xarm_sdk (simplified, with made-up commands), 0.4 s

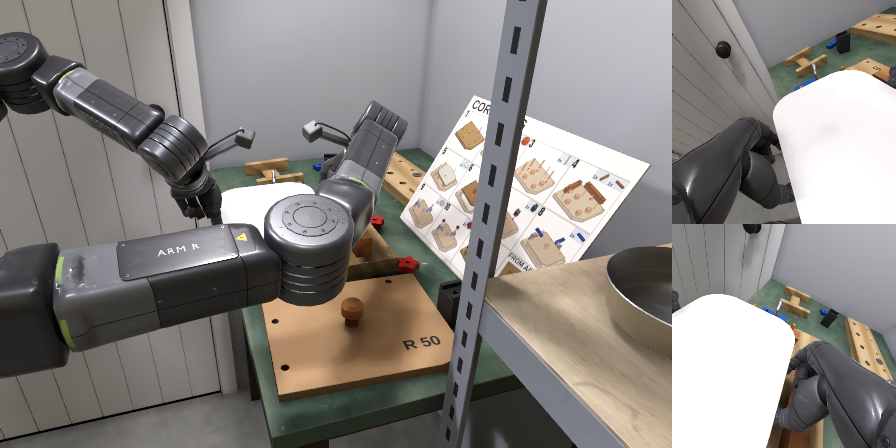R 632 -231 86, -18 17 -97, 68 74 0, 31, tips 8 16 124, 13 80 125, 6 43 75, -10 40 67, -20 35 60. L 482 -107 86, 19 -15 -97, -60 -80 0, 32, tips 9 -15 124, 13 -81 125, 6 -44 74, -10 -40 66, -20 -34 60. Base. Camera -50 -681 492, 75 47 -47, 53 -85 1
right.set_servo_cartesian([631.7, -231.2, 86.4, -179.8, -14.4, 137.3])
right.set_gripper_position(278)
right.move_thumb(8.4, 15.5, 123.7)
right.move_index(13.0, 80.4, 125.3)
right.move_middle(6.0, 43.5, 74.5)
right.move_ring(-9.8, 40.2, 66.6)
right.move_little(-19.7, 34.7, 60.5)
left.set_servo_cartesian([482.2, -107.0, 86.4, 180.0, -14.2, -37.1])
left.set_gripper_position(282)
left.move_thumb(8.7, -15.3, 123.7)
left.move_index(13.0, -80.7, 125.0)
left.move_middle(6.0, -43.6, 74.2)
left.move_ring(-9.9, -40.2, 66.4)
left.move_little(-19.5, -34.4, 60.0)
base.move(0.0, 0.0, 0.0)

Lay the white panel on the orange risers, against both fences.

right.set_servo_cartesian([627.1, -227.9, 67.0, -179.9, -14.9, 137.9])
right.set_gripper_position(285)
right.move_thumb(14.8, 14.0, 124.2)
right.move_index(14.6, 78.5, 125.4)
right.move_middle(5.9, 43.5, 74.6)
right.move_ring(-9.8, 40.6, 66.4)
right.move_little(-19.3, 34.7, 60.6)
left.set_servo_cartesian([485.3, -111.8, 67.1, 180.1, -15.2, -38.1])
left.set_gripper_position(285)
left.move_thumb(14.8, -14.2, 124.6)
left.move_index(15.3, -78.7, 125.4)
left.move_middle(5.9, -43.6, 73.6)
left.move_ring(-10.0, -40.0, 66.6)
left.move_little(-18.9, -34.4, 60.0)
base.move(0.2, 0.1, 0.0)
